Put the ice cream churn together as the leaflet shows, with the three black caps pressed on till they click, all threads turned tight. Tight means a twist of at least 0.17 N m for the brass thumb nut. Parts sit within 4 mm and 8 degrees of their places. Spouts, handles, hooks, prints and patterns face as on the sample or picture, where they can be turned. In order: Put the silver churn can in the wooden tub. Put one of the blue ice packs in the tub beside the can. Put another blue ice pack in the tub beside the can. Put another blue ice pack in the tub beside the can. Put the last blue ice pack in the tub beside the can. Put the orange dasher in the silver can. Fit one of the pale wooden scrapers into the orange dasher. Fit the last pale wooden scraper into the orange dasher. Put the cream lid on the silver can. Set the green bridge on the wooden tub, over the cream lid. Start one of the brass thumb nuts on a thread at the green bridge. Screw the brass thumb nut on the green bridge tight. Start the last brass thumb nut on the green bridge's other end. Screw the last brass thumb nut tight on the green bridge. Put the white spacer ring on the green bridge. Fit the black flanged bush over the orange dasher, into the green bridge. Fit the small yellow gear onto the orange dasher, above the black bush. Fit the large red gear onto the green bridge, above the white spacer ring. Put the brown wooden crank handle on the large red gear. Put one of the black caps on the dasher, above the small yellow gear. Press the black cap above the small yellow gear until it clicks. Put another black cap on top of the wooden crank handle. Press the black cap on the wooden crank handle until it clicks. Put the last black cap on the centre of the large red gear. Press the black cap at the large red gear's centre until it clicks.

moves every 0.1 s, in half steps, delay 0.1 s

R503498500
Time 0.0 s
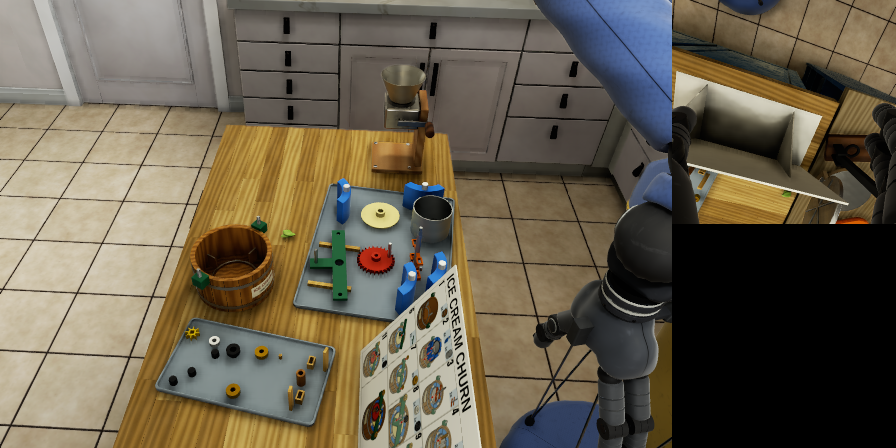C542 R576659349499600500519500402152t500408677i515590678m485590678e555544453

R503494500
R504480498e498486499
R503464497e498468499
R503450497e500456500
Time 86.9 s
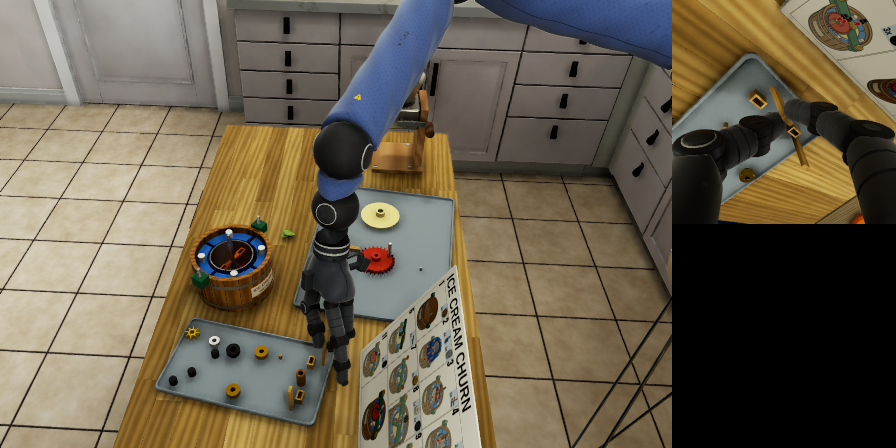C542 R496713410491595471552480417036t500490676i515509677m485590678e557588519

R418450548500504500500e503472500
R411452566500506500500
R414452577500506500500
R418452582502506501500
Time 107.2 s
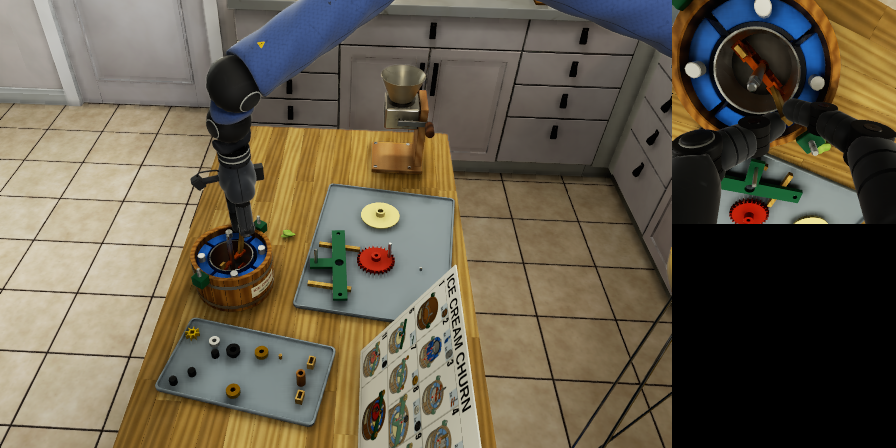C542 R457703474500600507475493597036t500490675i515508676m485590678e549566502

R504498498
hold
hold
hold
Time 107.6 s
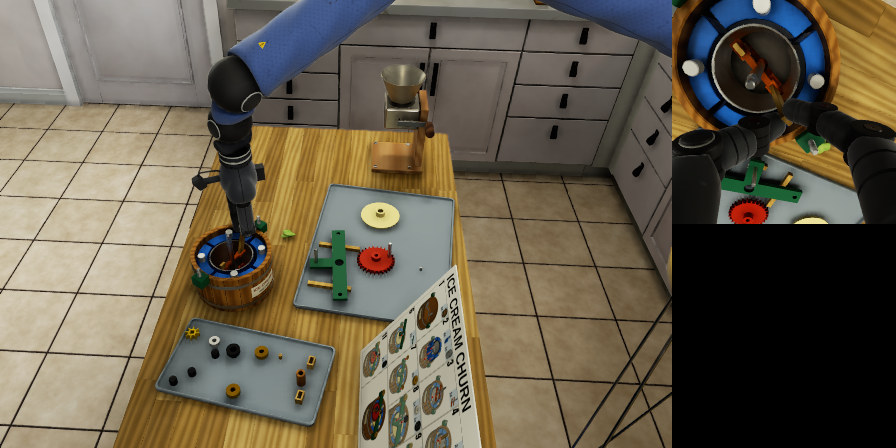C542 R457703474500600507475493597036t500490675i515508676m485590678e549566502

hold
hold
R503496500
hold
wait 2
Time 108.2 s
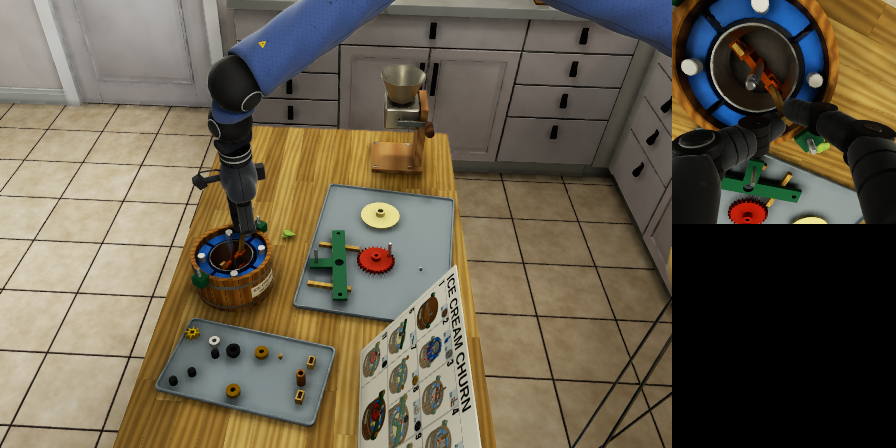C542 R457703475500600507475493597036t500490675i515508676m485590678e550566502

hold
R501496496504500498500
R501498493507500495500
R497500487509500495500
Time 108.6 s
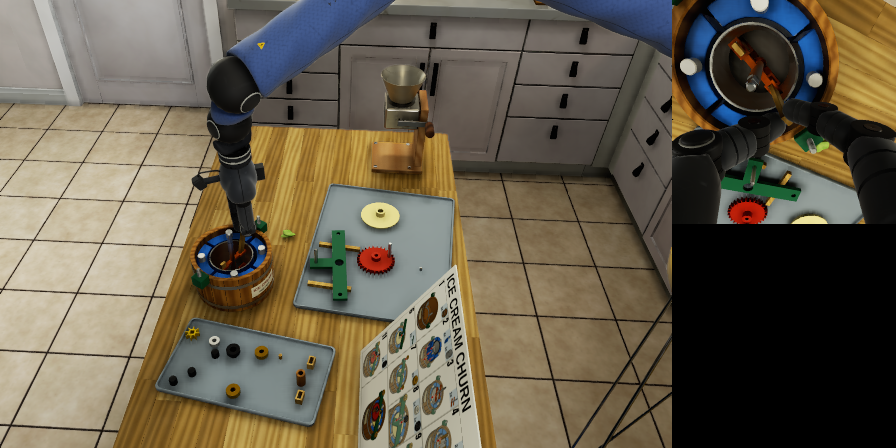C542 R457703475501600508475492596036t500490675i515508676m485590678e549566501

R495502488512500492500
R496502486516500490500
R495502488516500490500
R495504488515500492500
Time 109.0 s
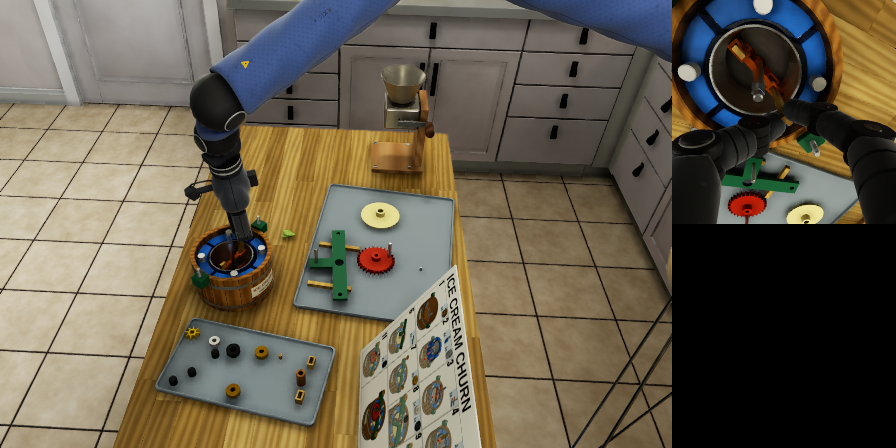C542 R456704473507598517474485595036t500490675i515508676m485590678e543567491

R498504490512500492500
R499506492511498493500
R499506492509500495500
R500508494507500498500
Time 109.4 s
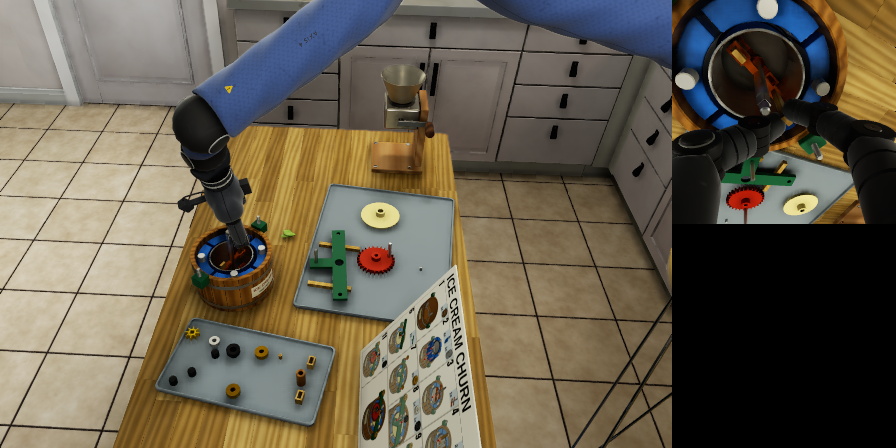C542 R455706472512596525473479594036t500490675i515508676m485590678e538570479

R501508496
R503508497
R503510497
R503510497
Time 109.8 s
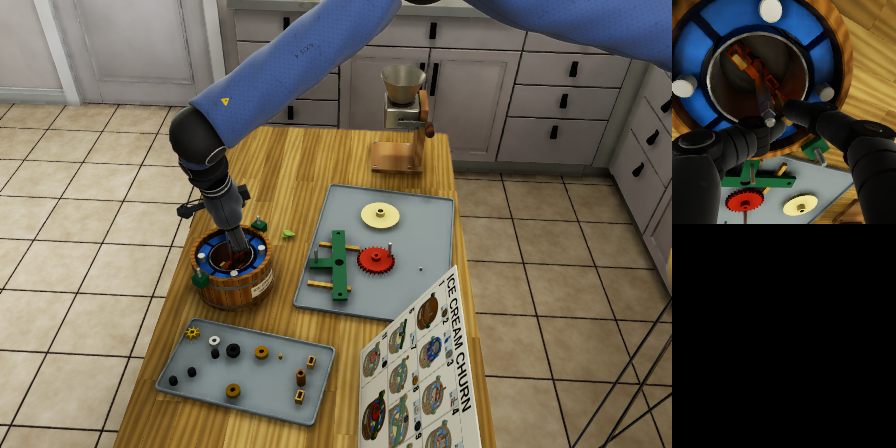C542 R455708471513595527473477593036t500490675i515508676m485590678e537572476

R503510497
R503508497
R501508498500500500500
R501508498
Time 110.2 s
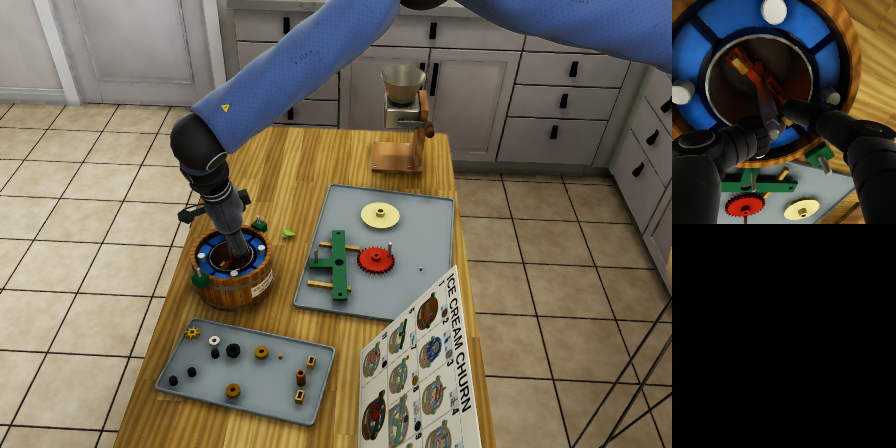C542 R455711471513595527473477593036t500490675i515508676m485590678e536574475

R503508497
R503508497
R503508497
R503508497
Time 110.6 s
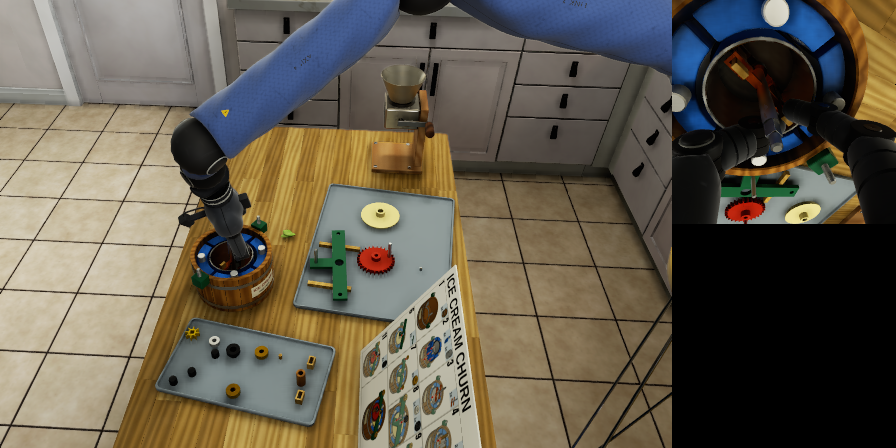C542 R455713471513595527473477593036t500490675i515508676m485590678e536576475

hold
R503496497t500500501i500501502
R503496500
Rt500501501i500501503
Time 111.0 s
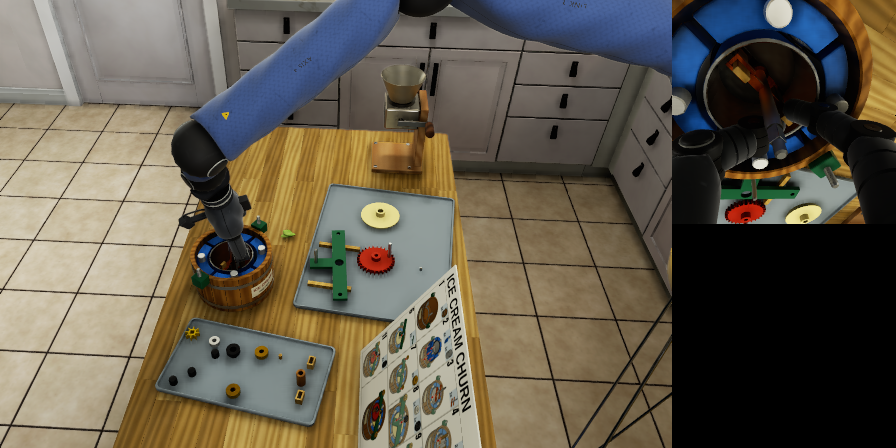C542 R455714471513595527472477593038t500489676i515509677m485590678e536576475

Rt500503500
R503498497t500504499i500500501
Rt500505497i500499498
Rt500493500i500501499
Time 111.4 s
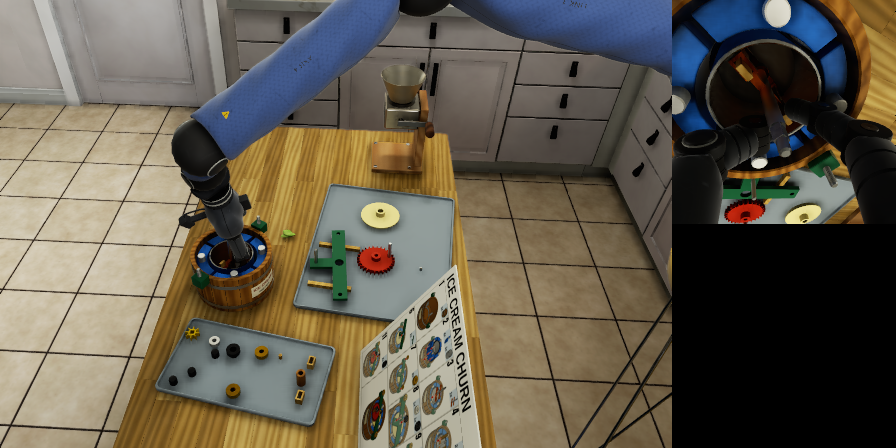C542 R455714471513595527472477593037t500490677i515509679m485590678e536576475

Rt500487501i500502499
Rt500482501i500503500
Rt500489501i500505501
Rt500501500i500505502
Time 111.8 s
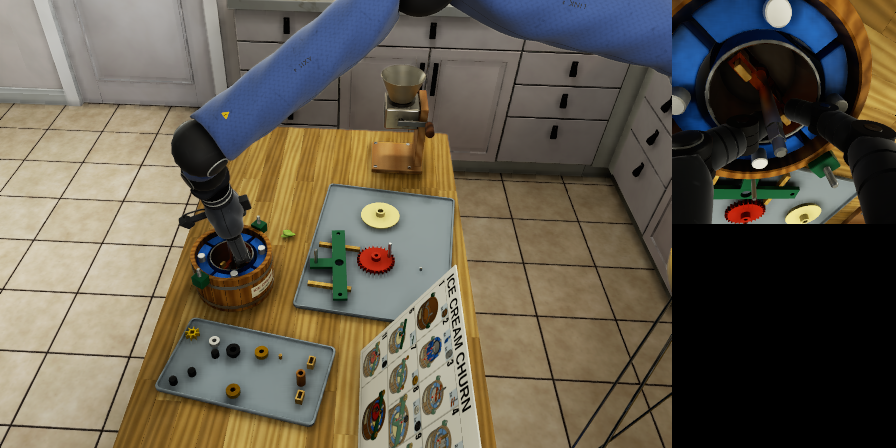C542 R455714471513595527472477593051t500476677i515510677m485590678e536576475

Rt500508500i500505503
hold
Rt500505500i500502502
Ri500499501
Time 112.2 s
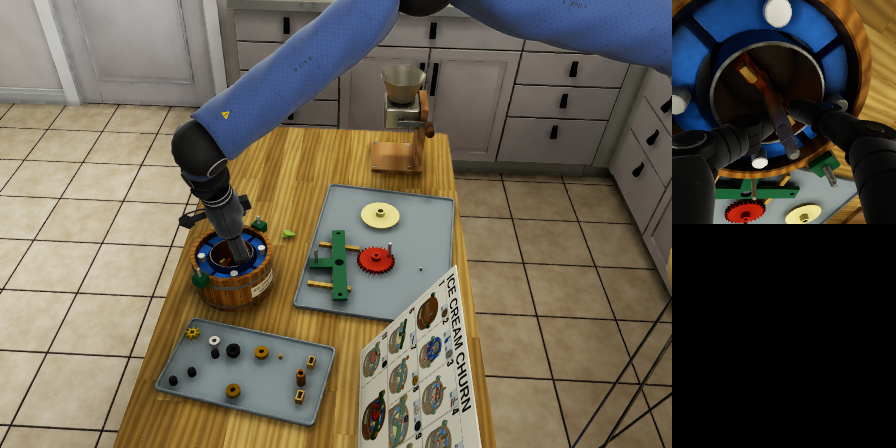C542 R455714471513595527472477593047t500482677i515513679m485590678e536576475

Ri500496500
R503498500i500494498
Ri500495497
Ri500497496
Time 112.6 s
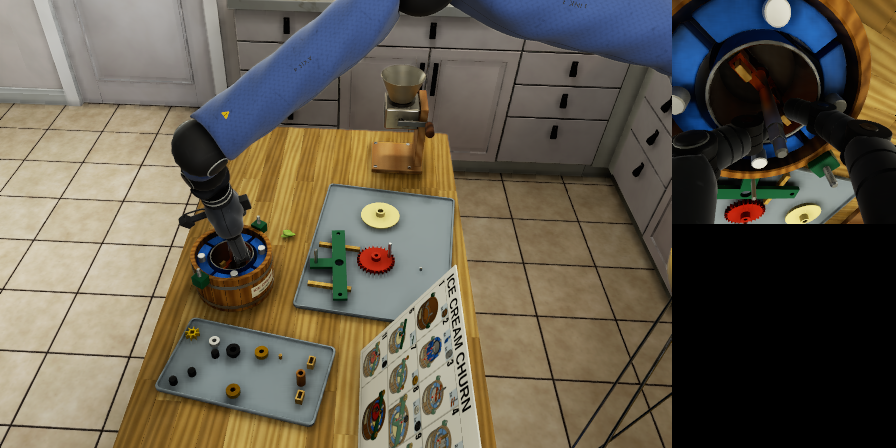C542 R455714471513595527472477593043t500483677i515508678m485590678e536576475

Ri500501498
Ri500503501
R503494497i500505503
R503480497
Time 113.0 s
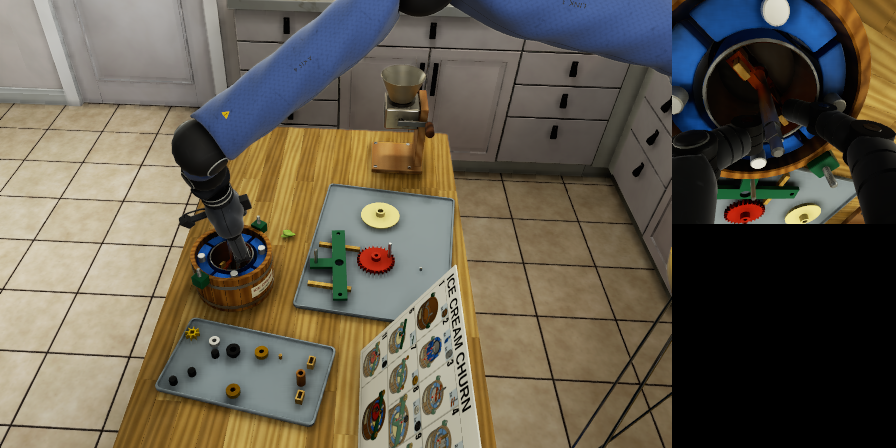C542 R455714471513595527473477593043t500483677i515508676m485590678e536576475

R503462497i500505503
R503450497i500503501
R501450498i500500499
R501466498t500499499
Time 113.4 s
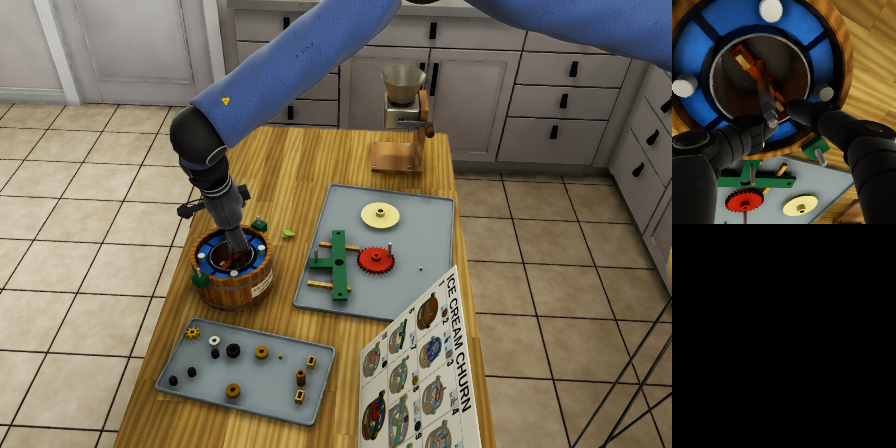C542 R455707471513595527472477593046t500483677i515513679m485590678e537572476

Ri500498499
R503496497
hold
hold
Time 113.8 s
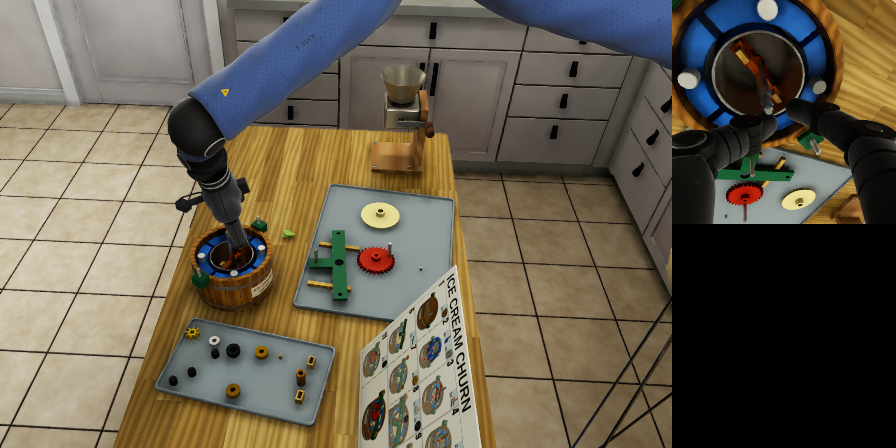C542 R455704471513595527473477593046t500482676i515511678m485590678e537569476

R512486495t500490500i500511500m500498499
R526476493500504500500t500489500i500517500m500489499
R555476497497518500500m500489499
R581484500496534502500m500489500
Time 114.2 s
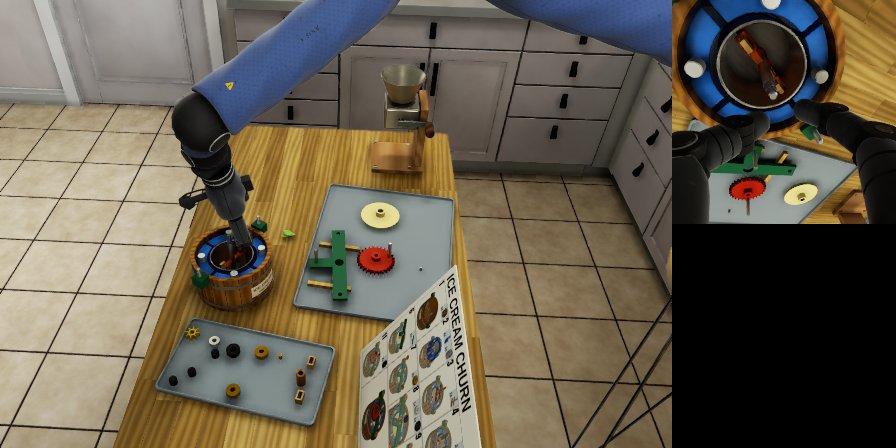C542 R458701470514595526475478594056t500474676i515521678m485583678e539567478

R593492513495556503500m500488500
R594502524493574505500m500488500
R591512535492584506500m500488500
R586514541492586506500m500488500
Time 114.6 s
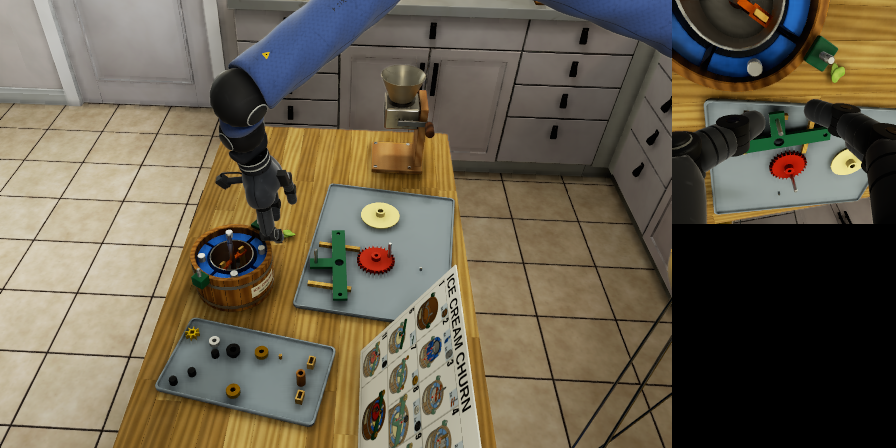C542 R477701474518597516518481597054t500471676i515527678m485569678e548565499

R582514545495588506500m500488500e576538621
R579516548496588507500m500488500e584538618
R578518550498586509500m500488500e592540614
R576518553499586510500m500488500
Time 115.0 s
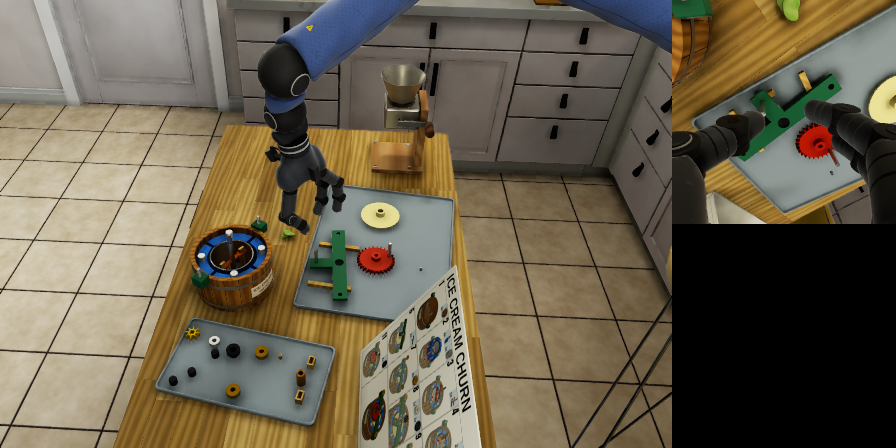C542 R494704484517599501573487568047t500471676i515527678m485555678e564572525

R573518556501586508500m500488500
R570520559504586508500m500488500
R568522559505586507500m500488500e596536575
R568520559506586508500m500488500e594534566
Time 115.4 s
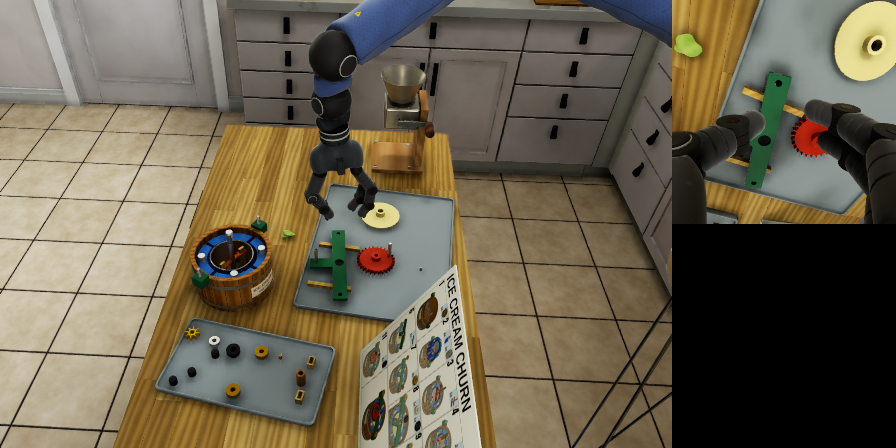C542 R508709496507600495599493511041t500471676i515527678m485542678e586580547

R571522562508586506500m500488500e595532559
R572526563509582505500t500503500i500498500m500500499e585532548
R568528562506564502500t500507498i500494499m500499499e579528540
R560528556504542501500t500501500i500499500m500499500
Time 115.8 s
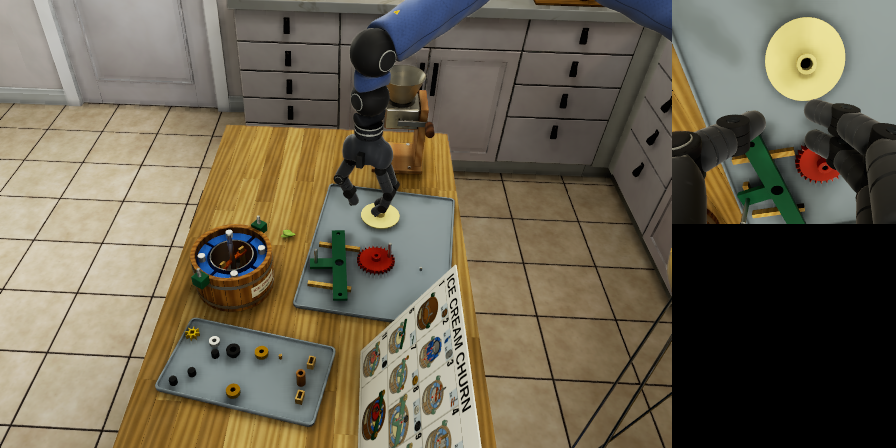C542 R522715510500600498588499453034t500473676i515527678m485532678e606586560

R546532539503522500500t500497500i500502500m500494500
R526522519m500495501
R512514505
hold
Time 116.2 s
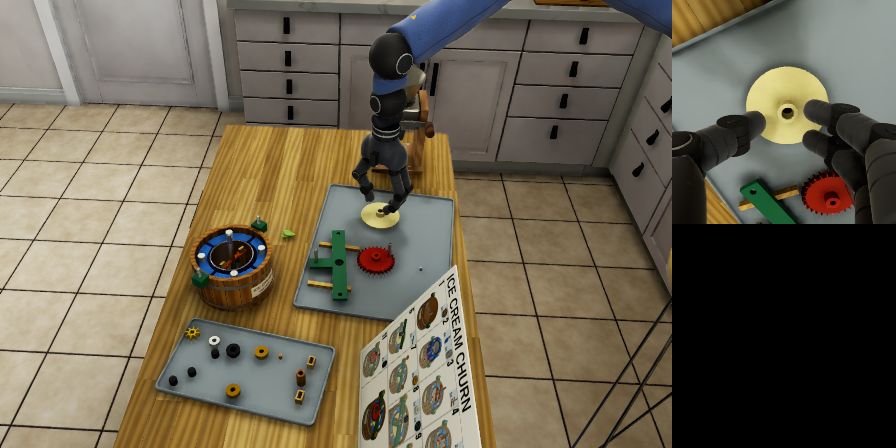C542 R530721518500600499580500441034t500472676i515527678m485528678e617590565

hold
hold
R503506497e490498497
R501516496503500500500e484502494
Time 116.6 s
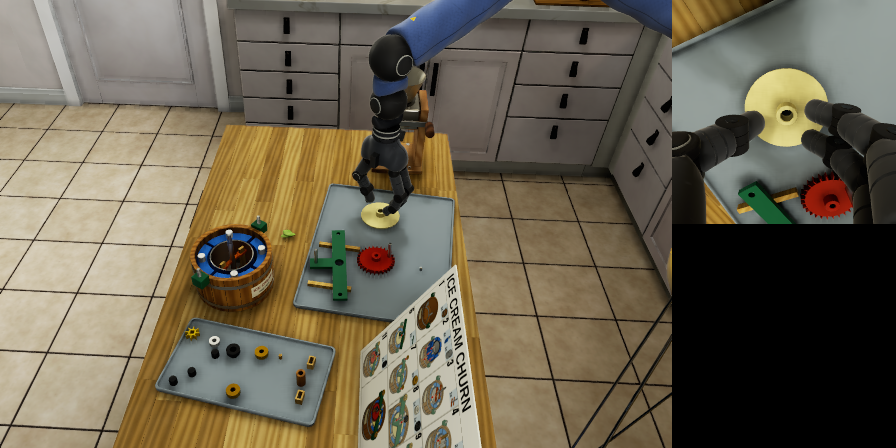C542 R531721518500600499581500441034t500471676i515528678m485528678e617590565

R500520494
R503522497
R501514498
R501510498
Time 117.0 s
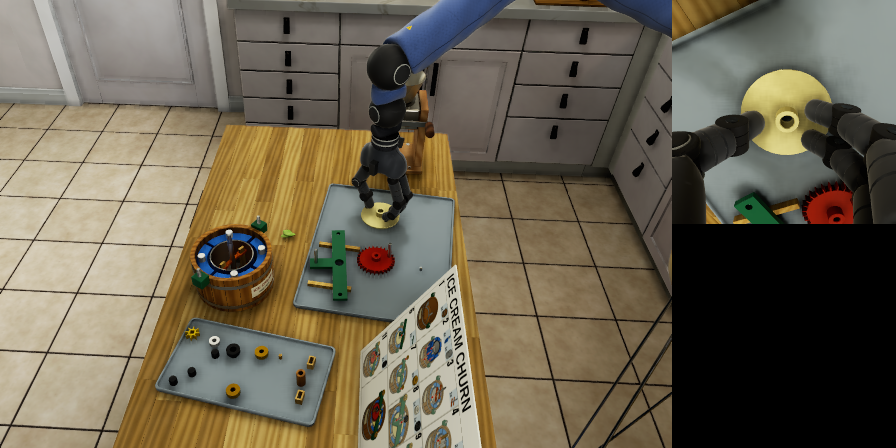C542 R530726518500600500581500441034t500471676i515528678m485528678e615591564

R501504498
hold
hold
hold
R501500498500500500500t500504500i500496500m500495500
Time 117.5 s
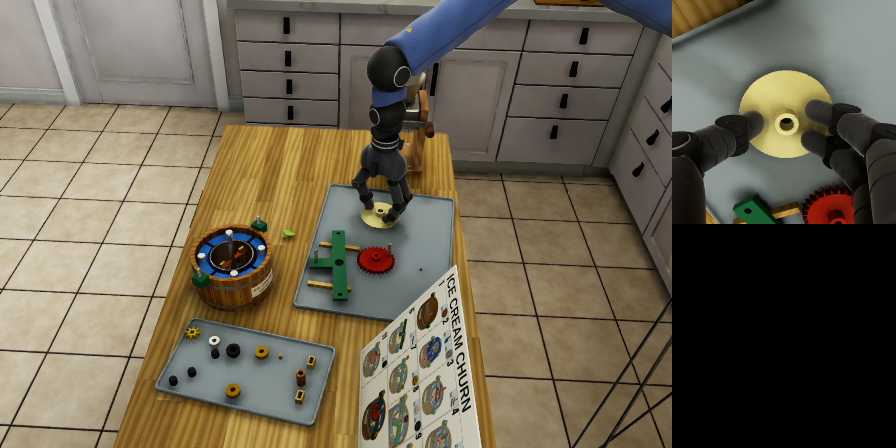C542 R530727518500600500581500441034t500471676i515528678m485527678e614592564

hold
Ri500496500
Rt500504500i500496500m500495500
Ri500496500m500495500
Rt500504500i500496500
